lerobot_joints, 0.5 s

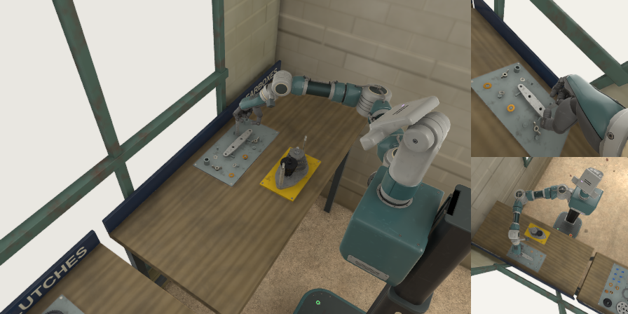R joints 78 61 -75 87 86 -54 6, 634 -270 129, 1 12 -99, 94 34 5, 16, tips 17 25 107, 18 69 108, 7 44 74, -10 40 66, -22 39 59. Torso joints 648. Base. Camera 64 644 1091, 39 -56 -73, -82 -57 0
{"j1.pos": 78.3, "j2.pos": 61.3, "j3.pos": -75.2, "j4.pos": 86.9, "j5.pos": 86.2, "j6.pos": -53.8, "j7.pos": 6.2, "grip.pos": 17, "thumb_x.pos": 16.9, "thumb_y.pos": 25.3, "thumb_z.pos": 106.7, "index_x.pos": 17.6, "index_y.pos": 68.7, "index_z.pos": 108.1, "middle_x.pos": 6.6, "middle_y.pos": 43.7, "middle_z.pos": 74.1, "ring_x.pos": -9.7, "ring_y.pos": 40.4, "ring_z.pos": 66.1, "little_x.pos": -21.8, "little_y.pos": 39.2, "little_z.pos": 59.2, "t1.pos": 647.9, "forward.pos": 0.0, "left.pos": 0.0, "turn_left.pos": 0.0}

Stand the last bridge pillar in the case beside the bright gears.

{"j1.pos": 76.9, "j2.pos": 50.4, "j3.pos": -72.9, "j4.pos": 63.3, "j5.pos": 91.7, "j6.pos": -53.5, "j7.pos": -10.4, "grip.pos": 17, "thumb_x.pos": 16.9, "thumb_y.pos": 25.4, "thumb_z.pos": 106.7, "index_x.pos": 17.6, "index_y.pos": 68.7, "index_z.pos": 108.2, "middle_x.pos": 6.6, "middle_y.pos": 43.8, "middle_z.pos": 73.7, "ring_x.pos": -9.8, "ring_y.pos": 39.7, "ring_z.pos": 66.0, "little_x.pos": -21.6, "little_y.pos": 39.1, "little_z.pos": 59.2, "t1.pos": 647.8, "forward.pos": 0.0, "left.pos": 0.0, "turn_left.pos": 0.0}
